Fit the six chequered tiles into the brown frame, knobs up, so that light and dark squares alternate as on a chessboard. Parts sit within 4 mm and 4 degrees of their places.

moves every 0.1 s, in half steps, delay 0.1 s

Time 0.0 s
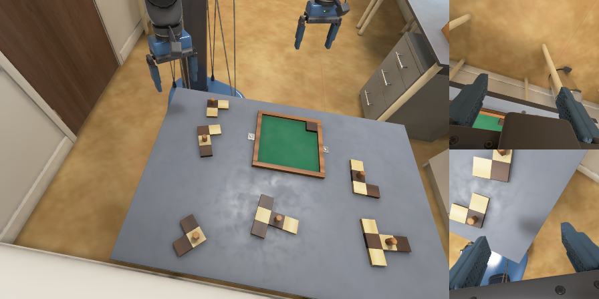C559 R475614371504599486413497451094e455583453 L583614422506598484600495504094e551580503

hold
B501501498
B504503491
B508507483
B511511475
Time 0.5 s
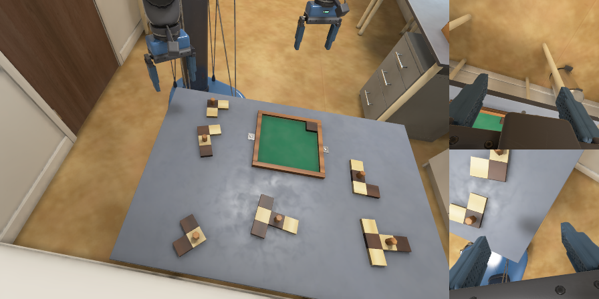C559 R472614371504599485412497454094e455583453 L582614419506598483600494501094e553580500

B515514466
B519516458
B522519451
B525521445
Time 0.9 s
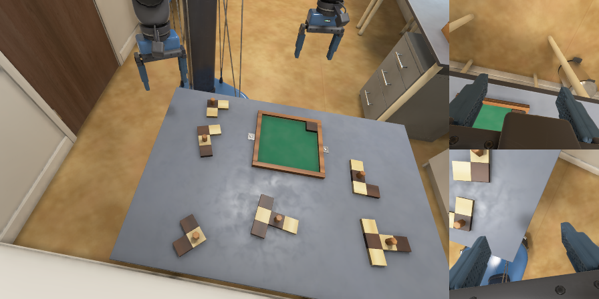C559 R465614370502599485406497465094e457583454 L580614404503598483599495488094e561580489

B528523439
B530525434
B532527429
B534528425
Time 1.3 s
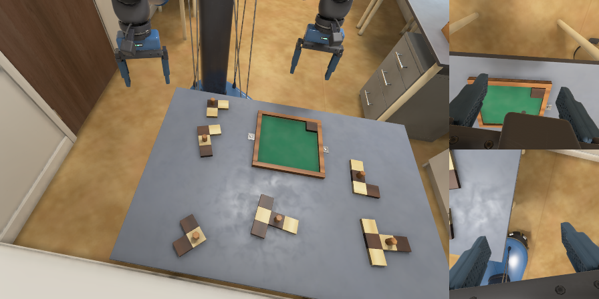C559 R451614372499599485401497485094e461583455 L571614381500598483595495468094e570580468

B535528423
B536529421
B536530420
B536530421
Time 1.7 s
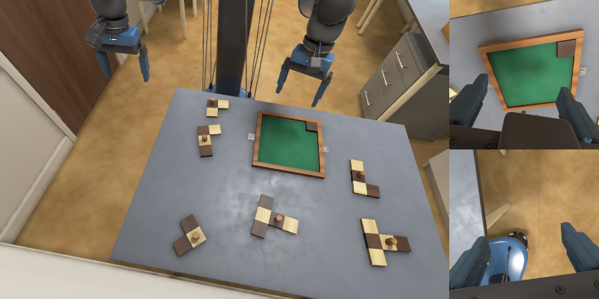C559 R438614376496599486400497506094e465583455 L557614360496598483586495449094e574580448

B536529422
B535528424
B533527427
B532526430
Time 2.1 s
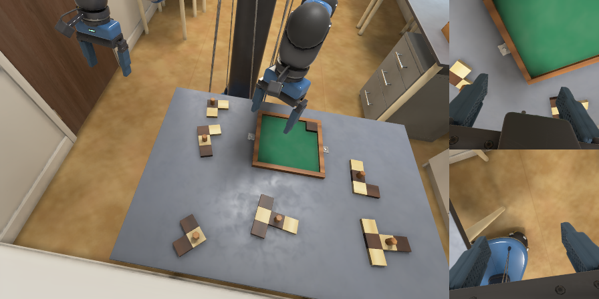C559 R423614385492599487406497533094e470583454 L533614338492598485569495428094e572580415

B530525435
B526522441
B523520447
B521518454
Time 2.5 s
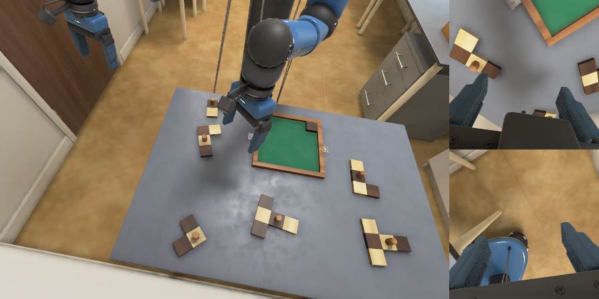C559 R414614393490599489413497550094e474583453 L513614326489599487554495416094e566580395

B518516461
B514512469
B510509477
L500498503 B506506485
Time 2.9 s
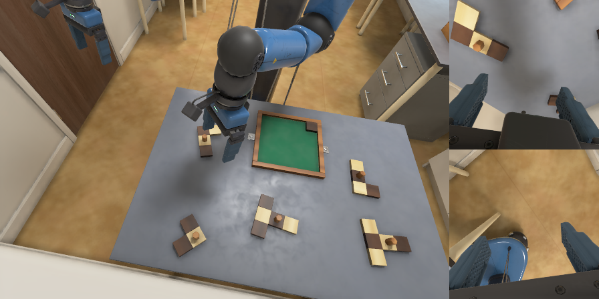C559 R410614398489599490418497558094e475583451 L503614322488599488546495411094e563580386

hold
hold
hold
hold
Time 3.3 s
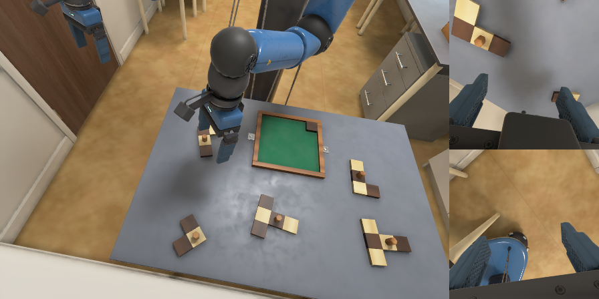C559 R410614399489599490419497559094e476583451 L501614322488598488545495411094e561580384

hold
hold
L515502492499502499460
L533502484498504496460
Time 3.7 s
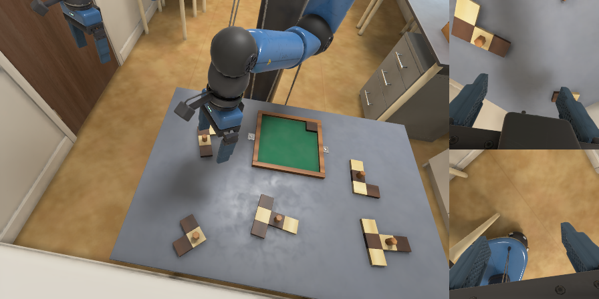C559 R410614399489599490419497559094e476583451 L501614322488598488544494411094e561580384

L558504475497506492460
L581506463495508487500
L593508455494510486464
L598508452495512485500
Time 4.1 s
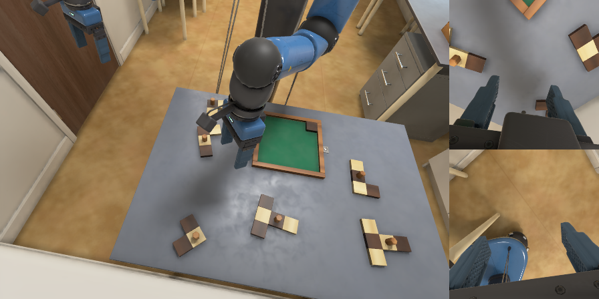C559 R410614399489599490419497559094e476583451 L519616313495599485538488408054e566581384

L600510453496512483500
L600510453499512483500
L599508455501512482500
L599506455501512482500
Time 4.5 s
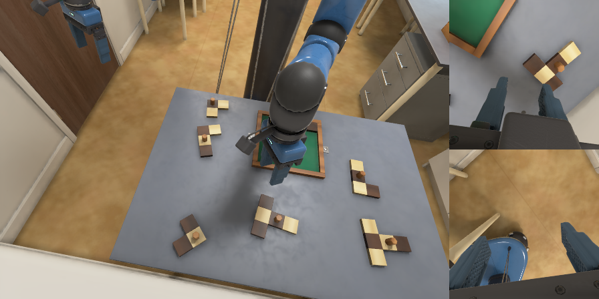C559 R410614399489599490419497559094e476583451 L538618304504599484528483406044e570581383

L599508455502512483500
L600508453504512484500
L600508453505514483500
L599508455506514484500
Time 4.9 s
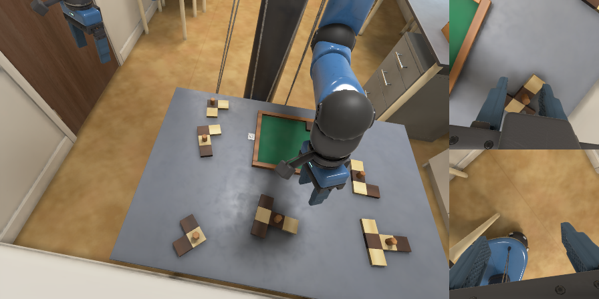C559 R410614399489599490419497559094e476583451 L563620292517598486515483403044e574580376

L597506456508512483500
L597506456509512484500
L599506455511514485500
L599508455511514485500
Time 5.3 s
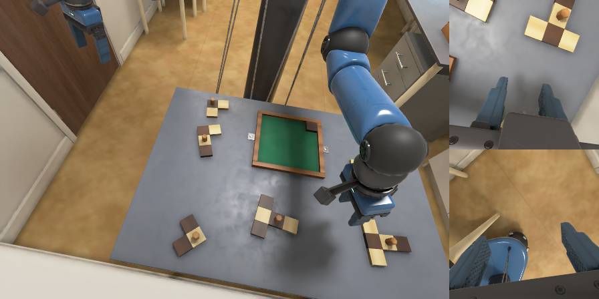C559 R410614399489599490419497559094e476583451 L585622282527596491503490401044e578576366

L596512458512512487500
L590516461514512488500
L574528470510510493500
L556542481505506494500
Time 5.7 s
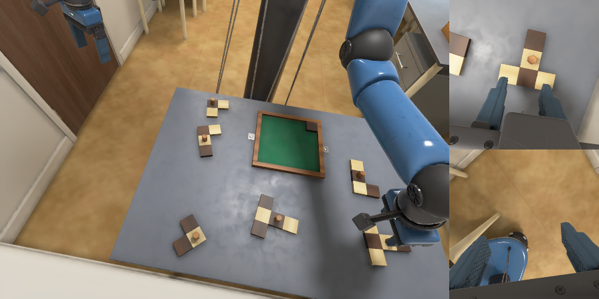C559 R410614399489599490419497559094e476583451 L603625274533594497494499400044e582571357

L534540490
L514530497
L504518501
hold
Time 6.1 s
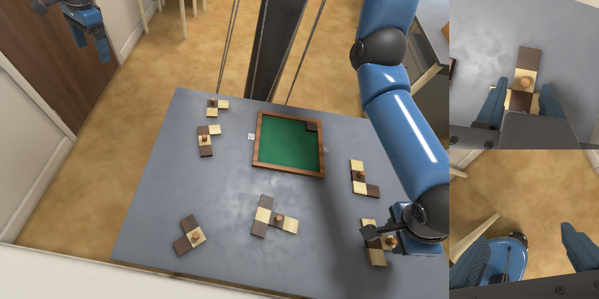C559 R410614399489599490419497559094e476583451 L610634272535594498493500400044e585568352

hold
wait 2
L501502499
L503506497
L506516497
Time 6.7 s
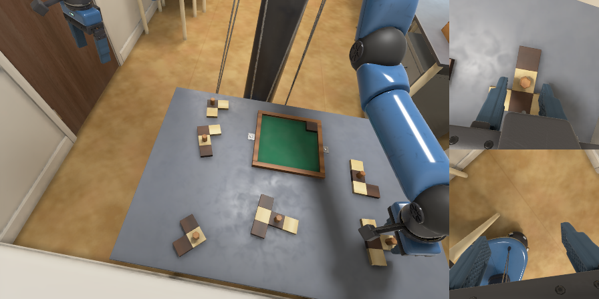C559 R410614399489599490419497559094e476583451 L610634272535594498493500400044e585568352

L508526497
L508526497
L507520498
L504510501
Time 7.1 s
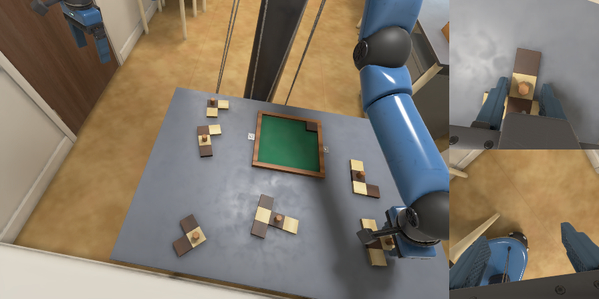C559 R410614399489599490419497559094e476583451 L611639271535594498493500400044e585567350

L501502501
hold
hold
L500500500500500500460
L500500500500500500460
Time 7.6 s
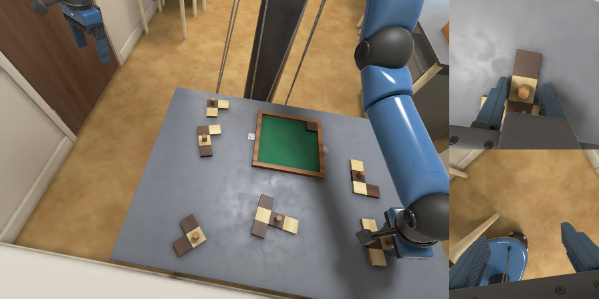C559 R410614399489599490419497559094e476583451 L612640271535594498493500400044e586567350

L500498500500500500460
hold
L500500500500500500465
hold
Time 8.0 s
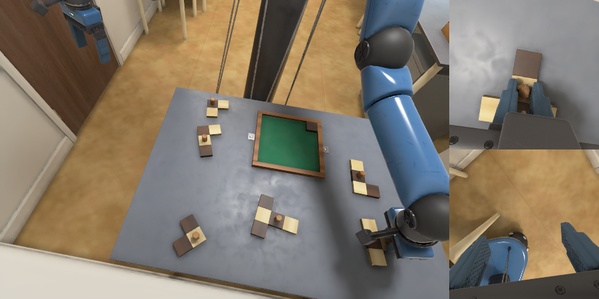C559 R410614399489599490419497559094e476583451 L612640271535594498493500400014e586567350

hold
hold
L499492501
L499480504500502500500
L493466513500508500500
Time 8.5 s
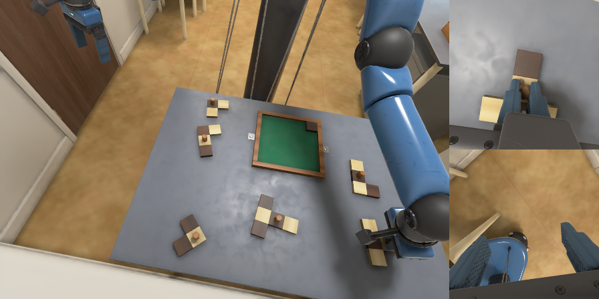C559 R410614399489599490419497559094e476583451 L612639271535594497492500400014e585567351

L481456529500516500500
L471462544500526500500
L464478557500534500500
L462490562500536500500
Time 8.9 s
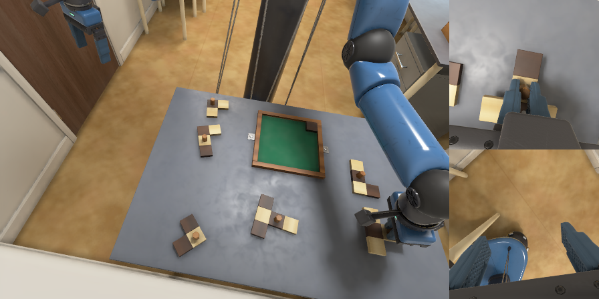C559 R410614399489599490419497559094e476583451 L608631277534594493480500402014e584574361

L460496564500536500500
L459500563501536499500
L460502561501538499500
L460502561501538501500
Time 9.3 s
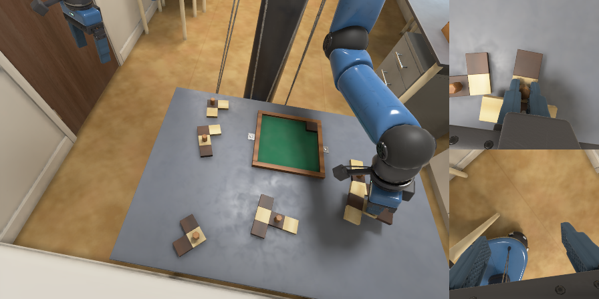C559 R410614399489599490419497559094e476583451 L599630291531593483454500411014e582582381

L462500562501536501500
L462500562500536500500
L459502563500536500500
L459500563500536500500
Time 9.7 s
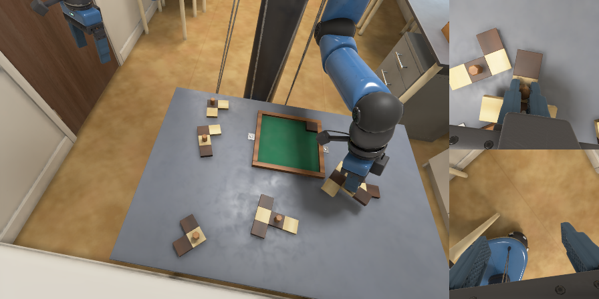C559 R410614399489599490419497559094e476583451 L589630307524593474428500431014e582585403

L462500562500538500500
L460500561501538501500
L460500561501536501500
L460500561500536500500
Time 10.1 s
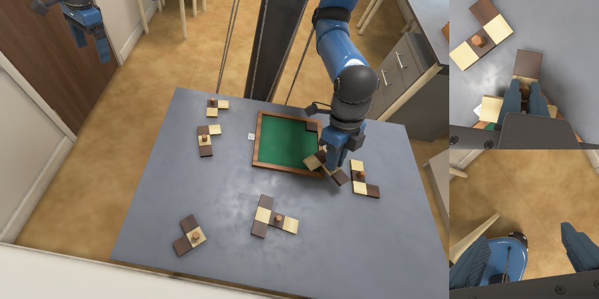C559 R410614399489599490419497559094e476583451 L580630321516594469411500455014e584584420

L460502561500536500500
L462502562500536500500
L460500564500538503500
L460500561500538503500
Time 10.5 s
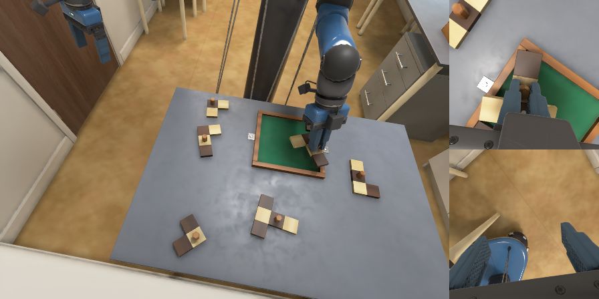C559 R410614399489599490419497559094e476583451 L572630335507593465402500482014e591580434

L460502561500536500500
L463508558500534500500
L468516549501530501500
L477518534501520501500
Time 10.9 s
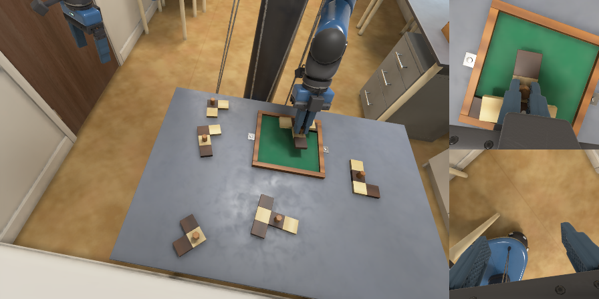C559 R410614399489599490419497559094e476583451 L563631348497593465400500509014e600575442

L489518517500510500500
L496512507
hold
L500500500
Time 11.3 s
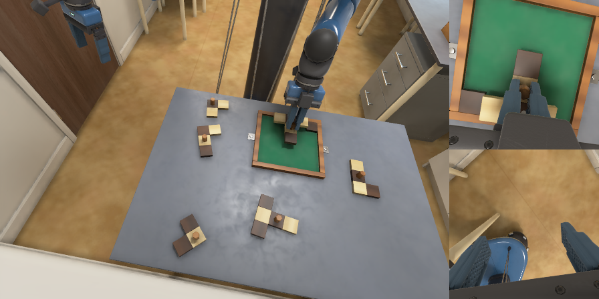C559 R410614399489599490419497559094e476583451 L561635352494593465401500516014e602574443

hold
hold
L500502500
L501504499
L501506499
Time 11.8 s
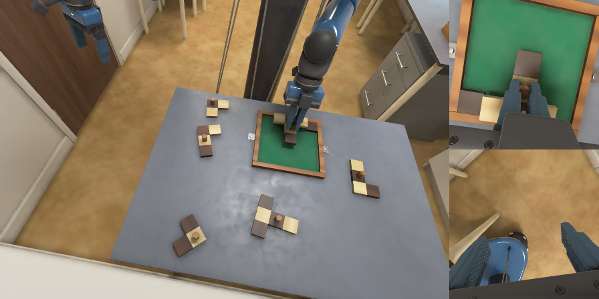C559 R410614399489599490419497559094e476583451 L561635352494594465401500516014e602574443

L500508500
L501508501
L501508501
L500510500
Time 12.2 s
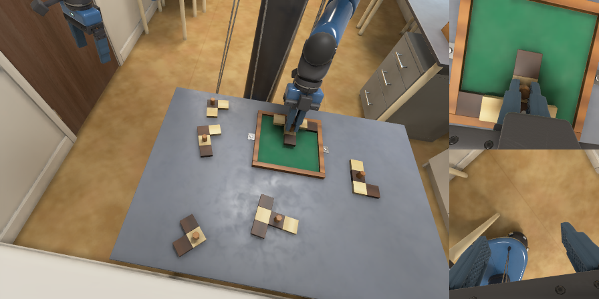C559 R410614399489599490419497559094e476583451 L561637352494594465401500516014e602574443

L500510500
hold
hold
L500500500500500500526
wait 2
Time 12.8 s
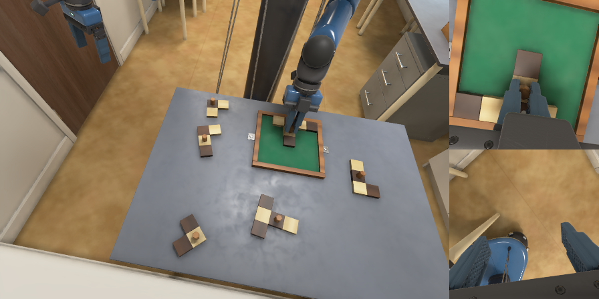C559 R410614399489599490419497559094e476583451 L561638352495594465401500516014e602574442

hold
hold
hold
L500498500
